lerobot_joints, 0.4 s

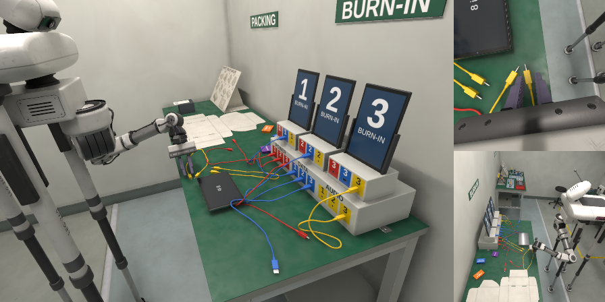R joints -111 62 89 133 -97 -96 61, 506 123 24, 4 -50 -86, -100 -8 0, 21. Torso joints 599. Base. Camera 457 -784 546, 22 87 -45, 95 -29 -10
{"j1.pos": -110.8, "j2.pos": 61.7, "j3.pos": 89.1, "j4.pos": 132.5, "j5.pos": -96.9, "j6.pos": -96.0, "j7.pos": 61.1, "grip.pos": 19, "t1.pos": 599.1, "forward.pos": 0.0, "left.pos": 0.0, "turn_left.pos": 0.0}

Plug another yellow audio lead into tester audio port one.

{"j1.pos": -111.3, "j2.pos": 61.0, "j3.pos": 90.6, "j4.pos": 132.3, "j5.pos": -95.4, "j6.pos": -95.6, "j7.pos": 61.8, "grip.pos": 19, "t1.pos": 599.1, "forward.pos": 0.2, "left.pos": 0.0, "turn_left.pos": 0.0}
